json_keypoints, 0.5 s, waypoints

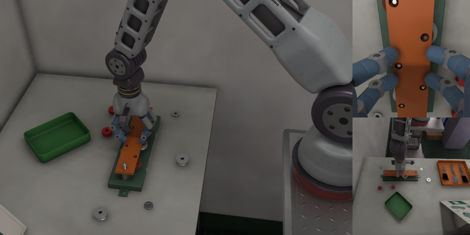R 714 -171 71, -1 0 -100, 100 1 -1, 31, tips 19 -22 145, 18 25 145, -18 25 145, -18 -25 146. Base. Camera 441 735 972, 13 -73 -67, -99 -16 -2
{"arm": {"points": [714.5, -171.1, 190.7, 688.1, -171.2, 70.8, 739.1, -170.6, 70.5], "thumb": [18.7, -21.9, 144.7], "index": [18.4, 25.1, 145.3], "middle": [-18.4, 24.7, 145.4], "ring": [-18.4, -25.2, 145.6]}, "base": [0.0, 0.0, 0.000]}

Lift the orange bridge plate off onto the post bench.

{"arm": {"points": [715.1, -170.7, 219.0, 696.0, -170.6, 99.2, 732.0, -170.1, 98.8], "thumb": [18.7, 6.7, 130.1], "index": [18.4, -18.0, 121.2], "middle": [-18.4, -18.3, 120.4], "ring": [-18.4, 19.1, 120.0]}, "base": [0.1, 0.0, 0.000]}
